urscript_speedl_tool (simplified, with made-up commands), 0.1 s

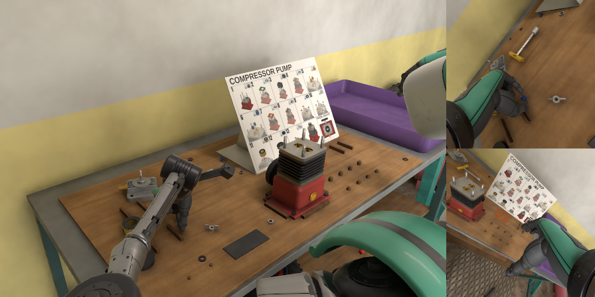R 491 292 841, -1 100 0, -64 -1 77, 96, tips 15 -12 123, 21 106 124, 4 106 125, -13 107 122, -28 104 102. L -99 552 698, 0 100 -1, 34 0 -94, 13, tips 15 -27 124, 15 -66 125, 6 -43 74, -10 -40 66, -22 -39 59. Base. Camera 578, 0 46 89, 100 -1 0

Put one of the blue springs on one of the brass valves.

right: speedl(in_tool([0.000, 0.000, 0.000, 0.00, 0.00, 0.00]), a=5)
right: rq_move(0)
right: set_thumb([0.000, 0.000, 0.000])
right: set_index([0.000, 0.000, 0.000])
right: set_middle([0.000, 0.000, 0.000])
right: set_ring([0.000, 0.000, 0.000])
right: set_little([0.000, 0.000, 0.000])
left: speedl(in_tool([0.000, 0.000, 0.000, 0.00, 0.00, 0.00]), a=5)
left: rq_move(239)
left: set_thumb([0.001, -0.010, 0.000])
left: set_index([0.000, 0.000, 0.000])
left: set_middle([0.000, 0.000, 0.000])
left: set_ring([0.000, 0.000, 0.000])
left: set_little([0.000, 0.000, 0.000])
set_base([0.000, 0.000, 0.00])
